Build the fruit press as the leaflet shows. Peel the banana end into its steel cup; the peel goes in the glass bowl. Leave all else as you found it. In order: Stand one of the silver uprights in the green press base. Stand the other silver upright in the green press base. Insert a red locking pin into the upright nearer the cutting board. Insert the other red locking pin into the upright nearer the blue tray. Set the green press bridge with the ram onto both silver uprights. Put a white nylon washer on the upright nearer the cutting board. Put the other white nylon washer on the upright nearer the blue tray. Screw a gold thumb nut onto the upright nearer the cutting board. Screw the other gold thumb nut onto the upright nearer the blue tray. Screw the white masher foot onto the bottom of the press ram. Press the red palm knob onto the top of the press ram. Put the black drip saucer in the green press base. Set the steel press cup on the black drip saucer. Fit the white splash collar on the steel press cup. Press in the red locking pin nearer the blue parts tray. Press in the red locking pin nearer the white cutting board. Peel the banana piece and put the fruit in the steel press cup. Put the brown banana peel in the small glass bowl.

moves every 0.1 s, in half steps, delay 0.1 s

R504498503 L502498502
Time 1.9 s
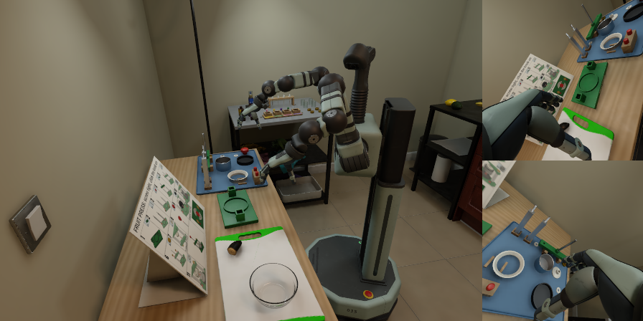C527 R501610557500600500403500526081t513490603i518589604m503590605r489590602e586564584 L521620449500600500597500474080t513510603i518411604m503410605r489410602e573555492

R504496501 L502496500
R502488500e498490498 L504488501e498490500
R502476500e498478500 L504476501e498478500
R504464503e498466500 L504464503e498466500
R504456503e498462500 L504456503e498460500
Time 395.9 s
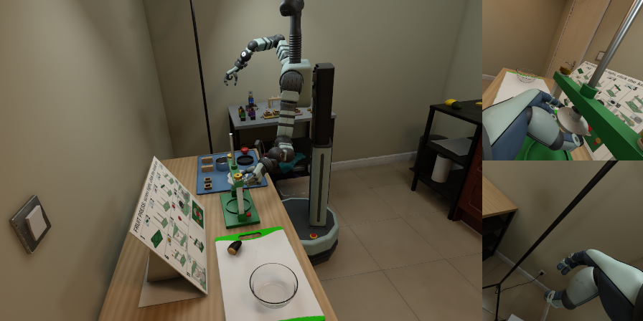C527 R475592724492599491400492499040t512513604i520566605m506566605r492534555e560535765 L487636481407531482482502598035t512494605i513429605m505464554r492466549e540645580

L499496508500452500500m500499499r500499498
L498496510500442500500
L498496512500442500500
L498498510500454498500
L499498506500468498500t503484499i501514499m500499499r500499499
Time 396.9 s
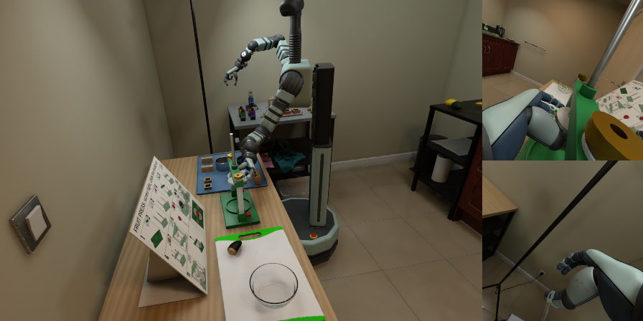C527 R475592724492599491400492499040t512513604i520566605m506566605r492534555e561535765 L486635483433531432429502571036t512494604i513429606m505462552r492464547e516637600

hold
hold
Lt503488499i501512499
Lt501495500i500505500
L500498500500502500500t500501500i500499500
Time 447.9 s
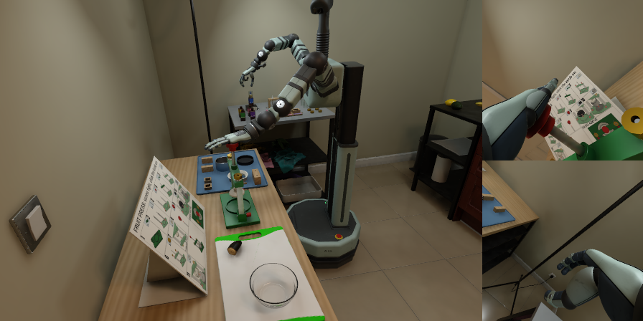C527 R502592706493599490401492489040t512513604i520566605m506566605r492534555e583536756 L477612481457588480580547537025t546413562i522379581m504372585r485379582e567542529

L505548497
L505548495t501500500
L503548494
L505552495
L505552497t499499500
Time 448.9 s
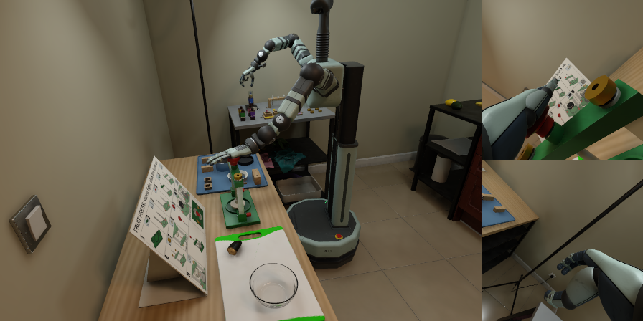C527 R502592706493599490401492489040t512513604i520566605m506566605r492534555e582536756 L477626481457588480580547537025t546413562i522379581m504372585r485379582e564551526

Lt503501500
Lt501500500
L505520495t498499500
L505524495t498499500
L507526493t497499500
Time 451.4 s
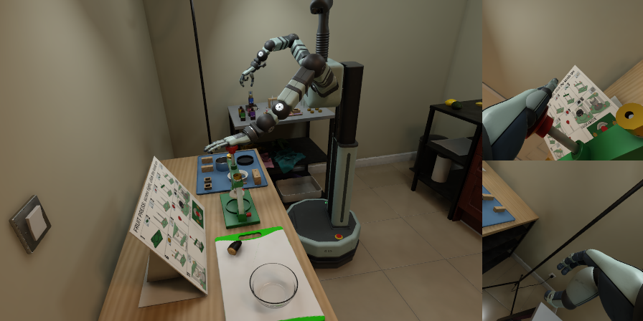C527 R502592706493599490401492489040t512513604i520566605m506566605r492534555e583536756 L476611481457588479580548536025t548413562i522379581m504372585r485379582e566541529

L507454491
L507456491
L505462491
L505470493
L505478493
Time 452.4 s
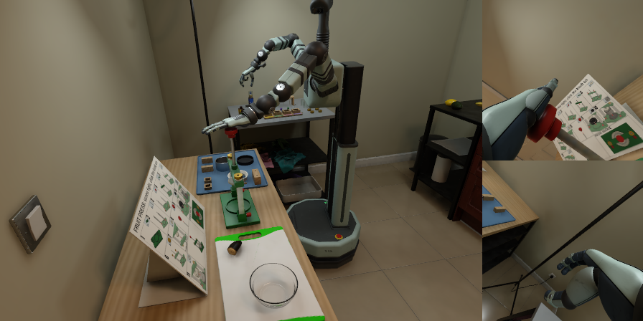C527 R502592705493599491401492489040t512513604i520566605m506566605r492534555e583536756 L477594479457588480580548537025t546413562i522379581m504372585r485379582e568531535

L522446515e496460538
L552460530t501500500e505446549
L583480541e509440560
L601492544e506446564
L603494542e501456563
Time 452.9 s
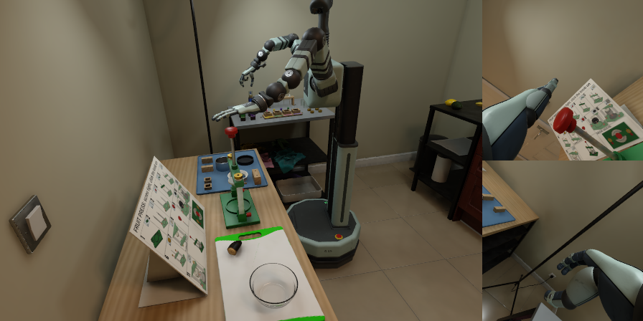C527 R502592706493599490401492489040t512513604i520566605m506566605r492534555e583536756 L492586487456588480580548537024t546413562i522379581m504372585r485379582e569518548

L591496538e494468554
L574498533e492480541
L541500520e492490523
hold
hold
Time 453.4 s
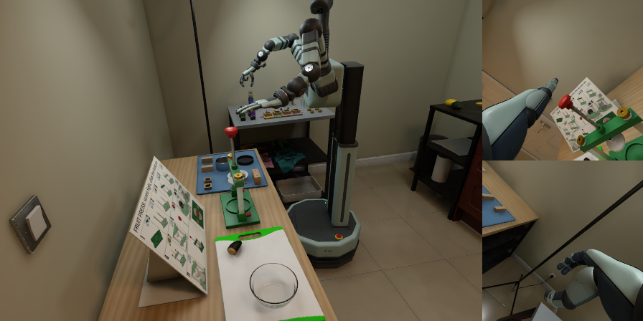C527 R502592706493599490401492489040t512513604i520566605m506566605r492534555e582535756 L506585494456588479580548537024t547413562i522379581m504372585r485379582e568513557

L502500498
hold
hold
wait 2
L502500500
L502500498
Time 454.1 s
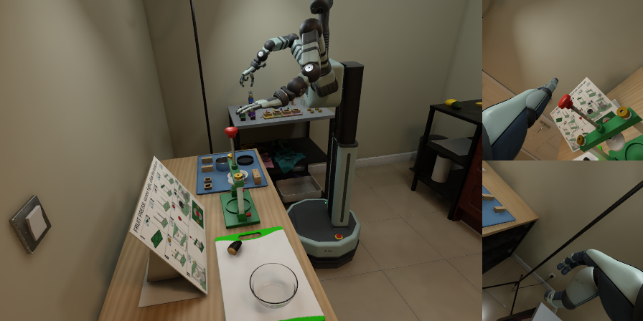C527 R502592706493599490401492489040t512513604i520566605m506566605r492534555e583536756 L506586493457588480580548537024t547413562i522379581m504372585r485379582e568513557

hold
hold
hold
Li500501500
Lt510508505i500505505m500502503r500502502
Lt519529518i499512511m501512510r501520514
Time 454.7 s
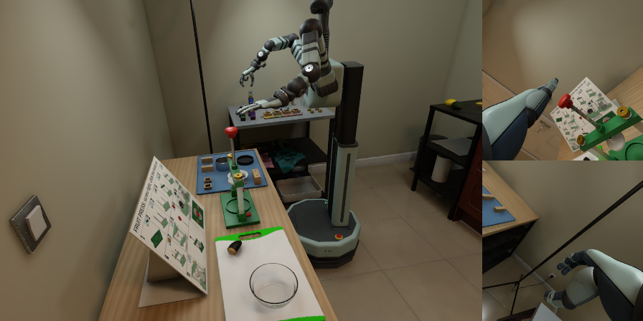C527 R502592706493599490401492489040t512513604i520566605m506566605r492534555e583536756 L506586493457588480580548537025t548414563i522381583m504372586r485379582e568513556

Lt511554533i498524519m501523516r503563515
Lt482573537i498526517m501529514r506582485
Lt454570526i499518511m501523510r505564461
Lt457548511i499510505m501515505
Lt471526500m500509502r501505482
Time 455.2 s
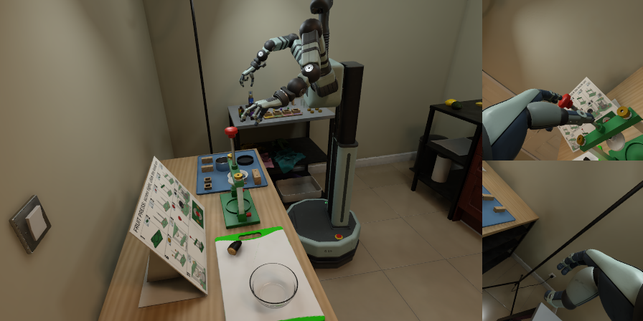C527 R502592706493599490401492489040t512513604i520566605m506566605r492534555e583536756 L506586493457588480580548537079t527499606i520409603m505405605r491466563e568513556

Lt488512497i500502501r500501494
L503504509500502498500t493500499i500505501m500505500r500499496
L501526535499510496500t496493500i500508501m500507500r500499497e464512513
L499548561499518492500t498489501i500510501m500509500e438522519
L498562577500524490500t499489500i500510500m500510500e445524514
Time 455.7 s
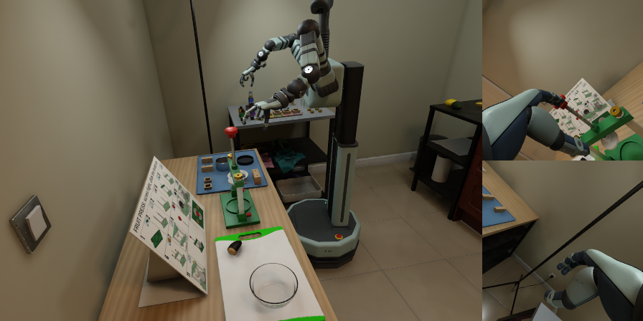C527 R502592706493599491401492489040t512513604i520566605m506566605r492534555e583536756 L506591499458589482583545531072t513502604i520419605m505416605r491466556e562515559

L498564583500526490500t500489500i500510500m500511500
L501566585500526490500t500489500i500511500m500511500
L502566583500526490500t500489500i500511500m500511500
L502566583500528490500t500488500i500511500m500511500
L499566585502528490500t500490500i500510500m500511500
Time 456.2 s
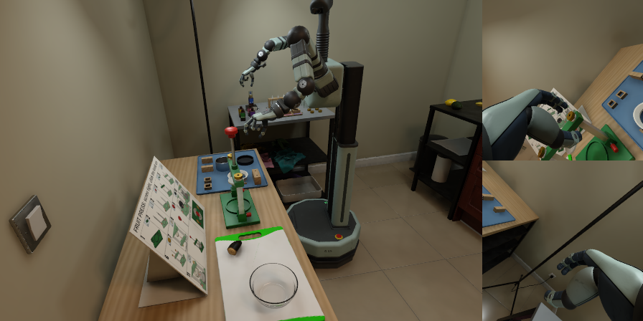C527 R502592706493599490401492489040t512513604i520566605m506566605r492534555e583536756 L505608521464593491592537511039t513485605i520435605m505432605r491466556e555520558

L499568585502526490500t500497500i500505500e477522490
L497566585500526490500t500497500i500504500m500505500e475524494
L500564583500526490500t500496499i500503499m500502499
L499566585500526490500t502479494i499511497m500509497r500500498
L499566585500526490500t500499500i500501500m500502500r500500499
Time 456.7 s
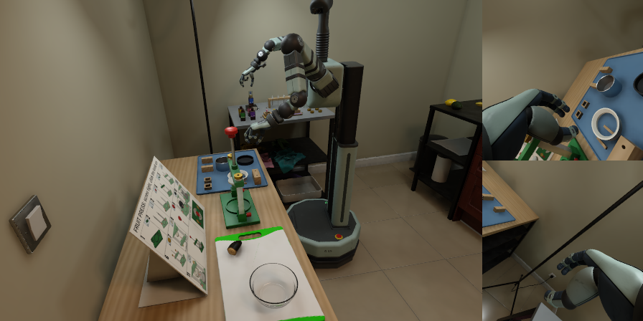C527 R502592706493599490401492489040t512513604i520566605m506566605r492534555e583536756 L505626543471596499595528489018t513475603i519445604m505442604r491466555e548527557

L499566585500526490500t501489497i500505499m500506499r500500499
L500566583500526490500t499510503i501495502m500497502r500500501
L500566583500526490500
L500566583500526488500t499509502
L499564585500526488500i500498500
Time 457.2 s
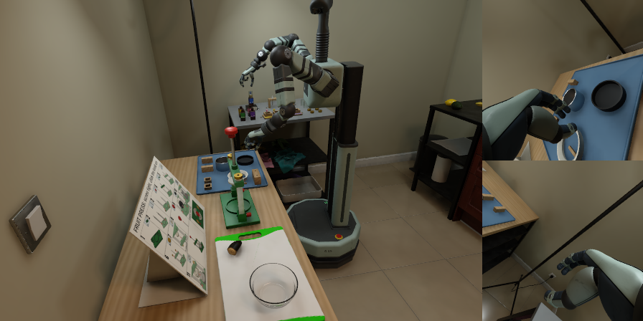C527 R502592706493599490401492489040t512513604i520566605m506566605r492534555e583536756 L504644565481598504592519466022t513478605i520443606m505443605r491466555e536538562

L500562581502524490500
L499554571501522492500e463546543
L500532540
hold
L502498498500500500500
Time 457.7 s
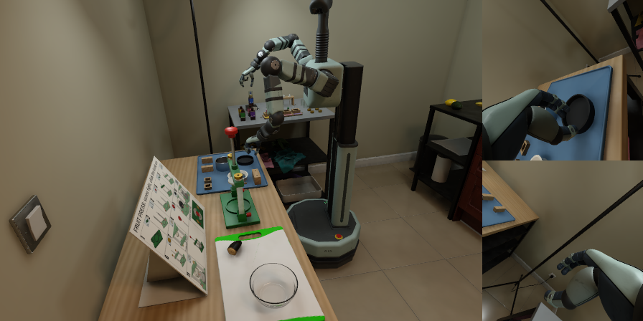C527 R501592706493599490401492489040t512513604i520566605m506566605r492534555e583536756 L503655580488599506587513453024t512479605i520442605m505442606r491466555e529547569

hold
hold
hold
hold
hold
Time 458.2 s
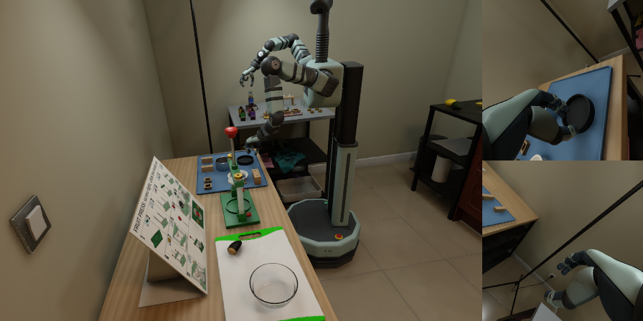C527 R502592706493599490401492489040t512513604i520566605m506566605r492534555e583536756 L503655579488599506587513453024t512479605i520442605m505442606r491466555e529547569

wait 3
L502498498
hold
hold
L502504498
L501522496
L501540496
L500544498
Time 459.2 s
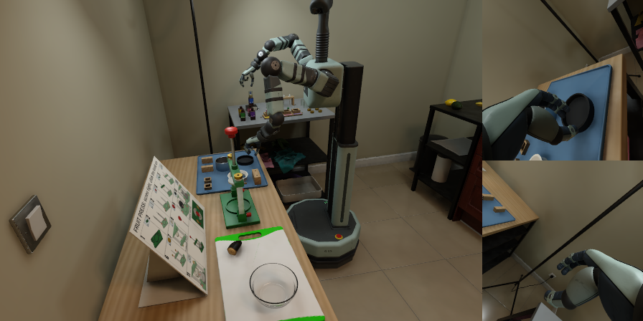C527 R502592706493599490401492489040t512513604i520566605m506566605r492534555e583536756 L503657579488599506587513453024t512479605i520442605m505442606r491466555e528551568

L498536502502500502500
L498530502
L500524502
L502512500
hold
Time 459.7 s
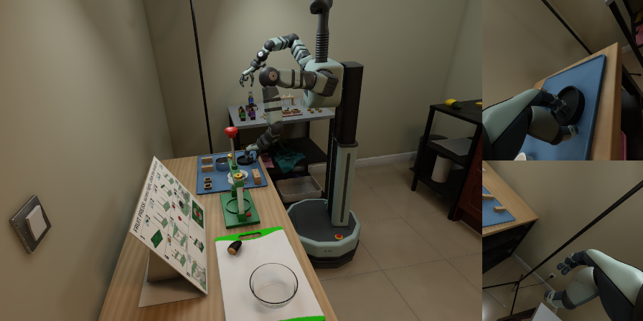C527 R502592706493599490401492489040t512513604i520566605m506566605r492534555e583536756 L503666579487599507587514453024t512479605i520442605m505442606r491466555e526558566

hold
Lt500496500i500504500m500504500
Lt500494500i500506500m500506500
hold
Lt500495500i500506500m500506500
L502500500t500495500i500506500m500506500
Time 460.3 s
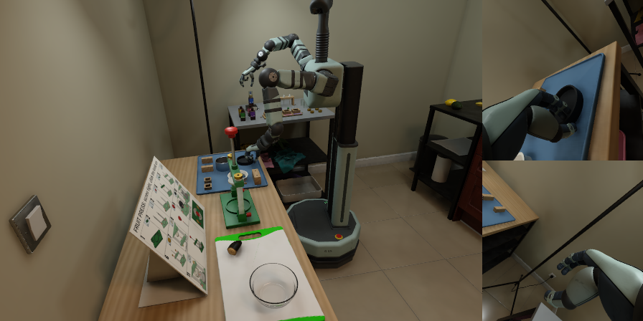C527 R502592706493599490401492489040t512513604i520566605m506566605r492534555e583536756 L503666579487599507587514453013t513473605i520448606m505448606r491466555e526558566

Li500506500m500506500
Lt500495500i500506500m500506500
Lt500495500i500506500m500506500
Lt500496499i499503499m500503499
Lt502487495i498506497m499507496r500500498
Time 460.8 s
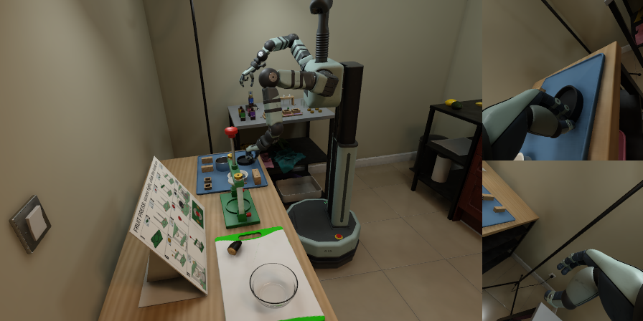C527 R502592706493599490401492489040t512513604i520566605m506566605r492534555e583536756 L503666579487599507587514453001t512469605i521455606m505455607r491466555e526558566

Lt503478489i497510494m499510492
Lt503475487i497511494m499512492r500500497
Li497512495m499512493
L502490500t502484494i498509497m499509496r500500498
L502478500r500500498
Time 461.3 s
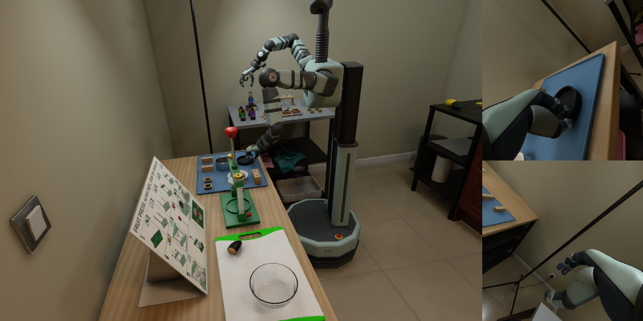C527 R502592706493599490401492489040t512513604i520566605m506566605r492534555e583536756 L503666579487599507587514453000t513467604i519455605m507455605r491466552e526558566

L502466498r500500498
L502458498r500500498
L504454484500492500500
L508456459500480500500t501483493r500499498
L513464427500466500500t501482493r500499498
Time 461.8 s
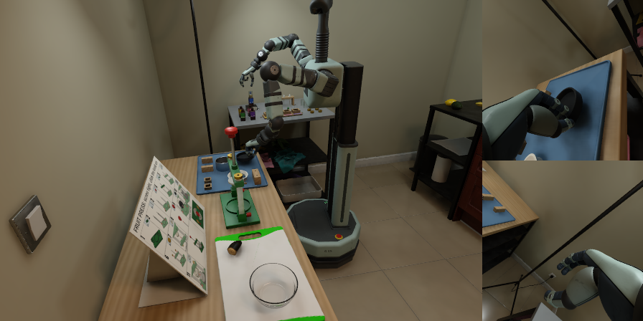C527 R502592706493599490401492489040t512513604i520566605m506566605r492534555e583536756 L503657577487599506589514457000t513467604i519455606m505455606r492466550e530548566

L517480401500454500500t502480491i498511495m500511494
L517492389500446500500t502478489i498512494m500512493r500499498
L517496385500444500500t502477489i498513494
L517496389500444500500i498512495m498513493r500499499
L517496389500444502500t502482493i497508497m503509495e511498481
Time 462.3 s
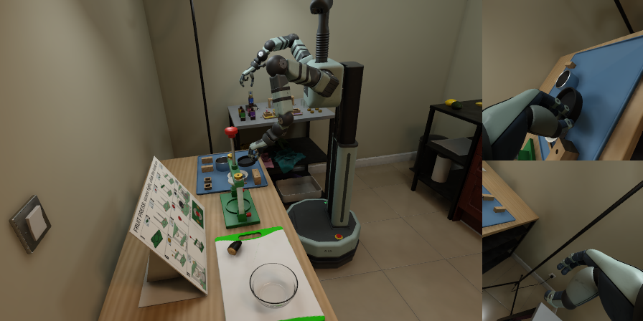C527 R502592706493599490401492489040t512513604i520566605m506566605r492534555e583536756 L507653551486599500599514498000t512468604i521457605m501456605r491464547e536544556

L517496389500446502500t502481492i496506497
L519496388500446500500
L519496390500446500500t501481492i498508497
L517494387500444500500t501479491i498510496m499510494
L517494387500444500500t502477490i498512495m499512493
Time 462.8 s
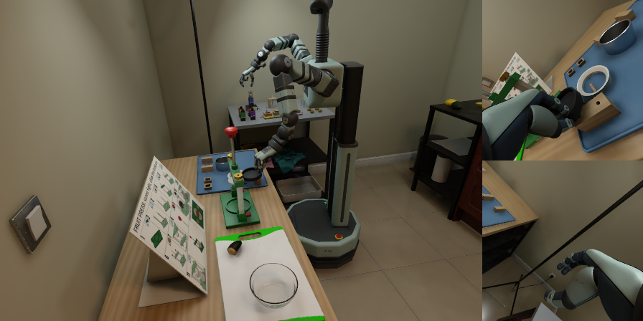C527 R502592706493599490401492489040t512513604i520566605m506566605r492534555e583536756 L512652522487599494588514545000t513467604i520455606m505456606r491464547e538543553

L517494389500444500500t502476489
L514500397500448500500
L504508406500452500500
L492522430500464500500
L477534462
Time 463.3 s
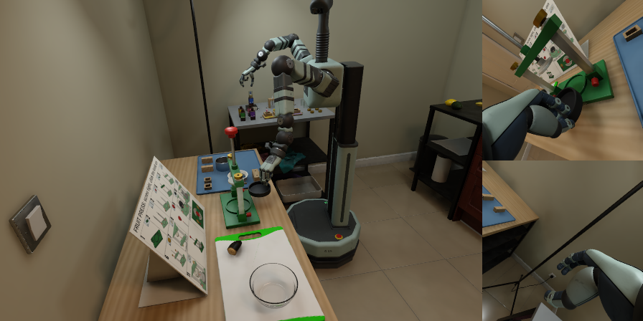C527 R502592706493599490401492489040t512513604i520566605m506566605r492534555e583536756 L514654493491599489558514580000t513468604i522456605m501456605r491464547e539547549

L477532488
L488516500t501478490i496510496m503510494
Lt500482492i496508496m503509495
Lm502509495
Lm500508495
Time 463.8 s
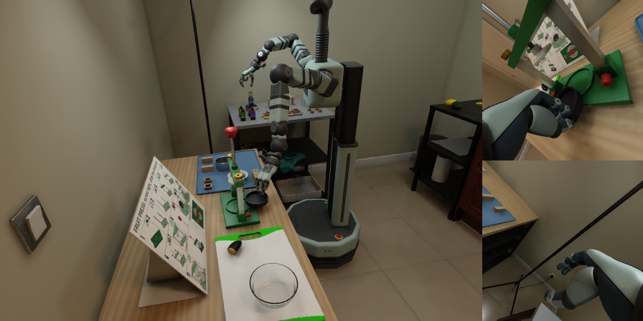C527 R502592706493599490401492489040t512513604i520566605m506566605r492534555e583536756 L511659492491599488557514581000t512468604i520456605m505456605r491464547e537552548

hold
hold
hold
hold
hold
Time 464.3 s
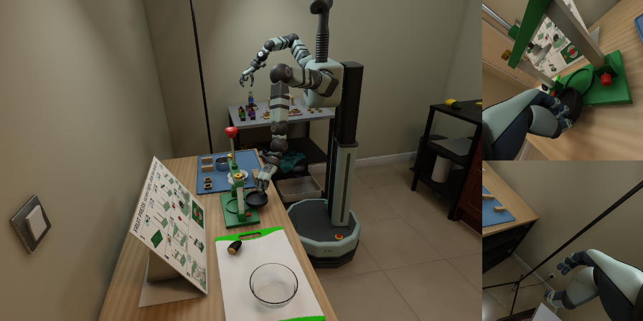C527 R502592706493599490401492489040t512513604i520566605m506566605r492534555e583536756 L511658492491599488557515581000t512467604i519456605m505455605r491464547e537552548

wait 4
L482498501491498505500
L461500502484498512500
L447502502482500513500
L449504500482500513500
L454502499486500510500
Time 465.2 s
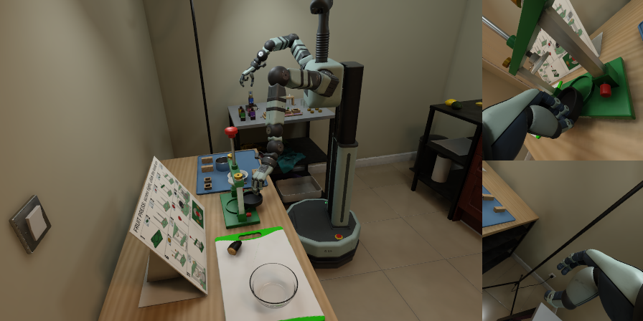C527 R502592706493599490401492489040t512513604i520566605m506566605r492534555e583536756 L502659491485596478555527579000t512467604i519456605m505455605r491464547e534557551

L462502498
L466502497
L472502496
L482500497
hold
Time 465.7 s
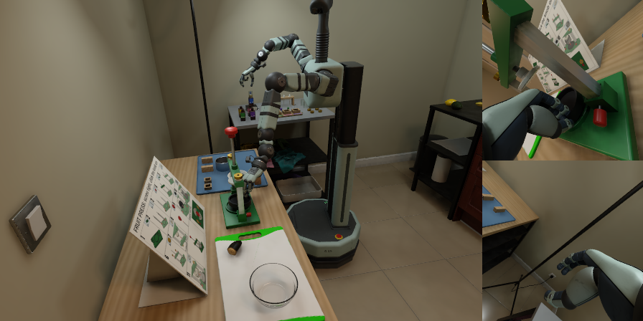C527 R502592706493599490401492489040t512513604i520566605m506566605r492534555e583536756 L493660490482595474554532578000t512467604i519456605m505455605r491464547e532561552

hold
L502498500500500500500
hold
hold
hold
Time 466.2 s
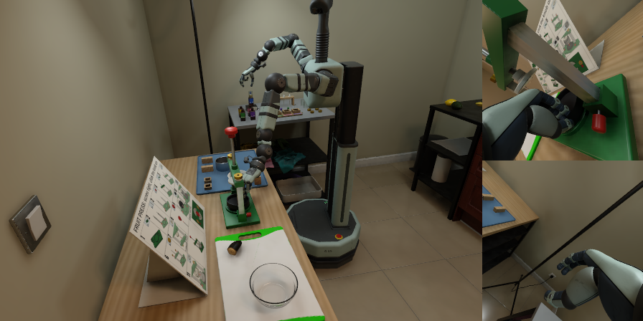C527 R502592706493599490401492489040t512513604i520566605m506566605r492534555e583536756 L492660490482595474554531578000t512467604i519456605m505455605r491464547e532562552

L502498498
L503502496
L503504496500500502500
L502506498
L502504500
L502504502500500500500
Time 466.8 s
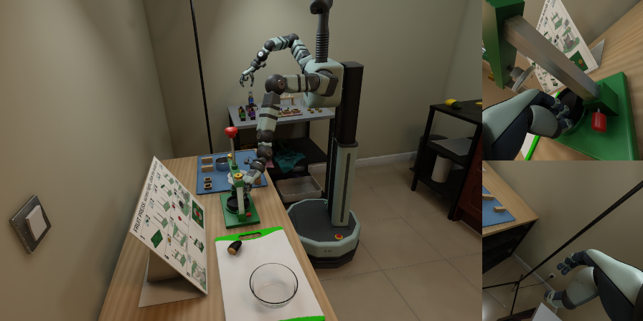C527 R502592706493599490401492489040t512513604i520566605m506566605r492534555e583536756 L492662489481595474554532578000t512467604i519455605m505455605r491464547e532563552

L503502505502500498500t500484494m500510495
L505502507505500497500
L502498500500500502500t501483493i498510496m499512494
Lt501483492i498512495m497513493
L502498500498500502500t501482492
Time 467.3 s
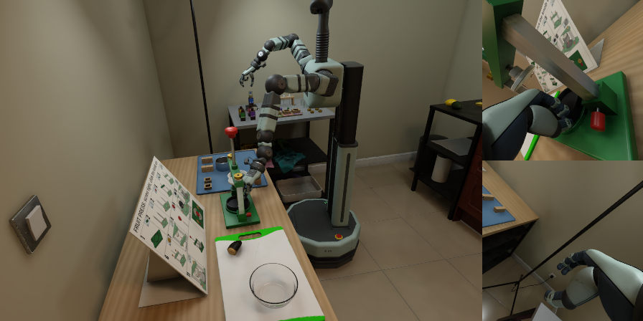C527 R502592706493599490401492489040t512513604i520566605m506566605r492534555e583536756 L492662489481595475554532578000t512466604i520455605m508455606r491464547e532563551

Li497510496
hold
hold
Lt501485494i498508497m497510495
L504498503
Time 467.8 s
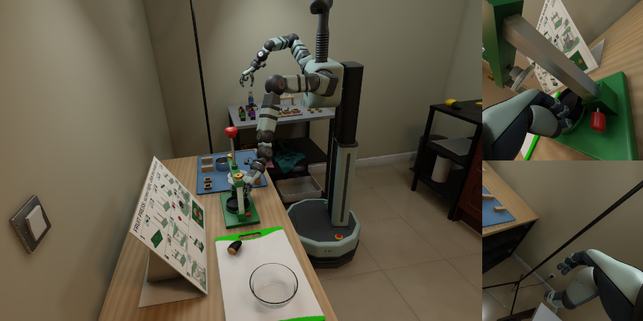C527 R502592706493599490401492489040t512513604i520566605m506566605r492534555e583536756 L492662489481595474554532578000t512466604i519455606m507455606r491464547e532563552

L507498505m497511494
L505502505502500500500i499509496
L504504503504500499500t502483493i498510496m497512493
L502508500505500497500t502480491i498511495m497514492
L502498500500500500500t503478490i497512495m496515491
